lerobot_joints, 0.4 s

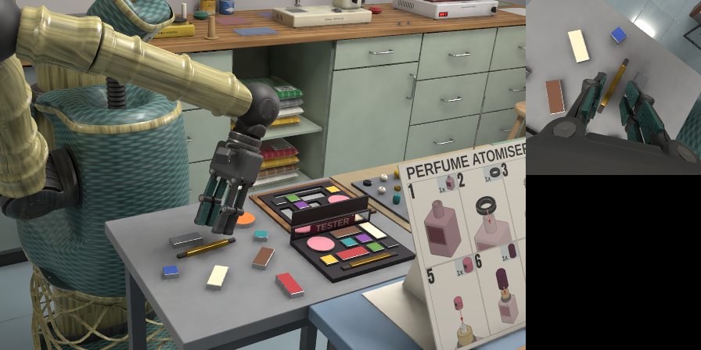R joints 146 14 69 119 129 91 160, 472 30 57, 12 -43 -89, -96 -26 0, 35. Torso joints 267. Camera 1392 -482 641, -76 50 -42, 54 84 5
{"j1.pos": 145.7, "j2.pos": 14.2, "j3.pos": 69.1, "j4.pos": 119.1, "j5.pos": 129.4, "j6.pos": 91.2, "j7.pos": 160.2, "grip.pos": 31, "t1.pos": 266.9}

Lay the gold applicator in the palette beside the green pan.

{"j1.pos": 146.7, "j2.pos": 16.2, "j3.pos": 64.4, "j4.pos": 119.7, "j5.pos": 132.9, "j6.pos": 90.5, "j7.pos": 167.4, "grip.pos": 31, "t1.pos": 266.9}
